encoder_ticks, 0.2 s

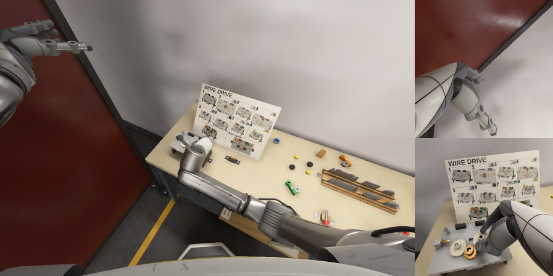R joints 21 4 -54 89 -29 -83 129, 610 28 128, 49 38 -79, 58 -82 -4, 13, tips 15 28 135, 17 66 136, 7 49 68, -11 46 61. L joints 24 72 12 144 -147 77 -41, 552 291 635, 83 -56 -10, -56 -82 -7, 104, tips 9 10 133, 25 -112 135, 6 -113 135, -11 -113 131. Torso joints 889. Base. Camera 130 -1 781, 62 -3 -78, -5 -100 0
2288,2089,1435,3060,1723,1104,3518,13,15,28,135,17,66,136,7,49,68,-11,46,61,2325,2873,2180,3686,372,2919,1584,104,9,10,133,25,-112,135,6,-113,135,-11,-113,131,889,0,0,2048

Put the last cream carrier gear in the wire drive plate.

2283,2088,1433,3042,1718,1121,3530,0,16,38,132,18,57,133,7,49,68,-11,46,61,2326,2872,2180,3687,371,2919,1584,104,9,10,133,25,-112,135,6,-113,135,-11,-113,131,889,0,0,2048
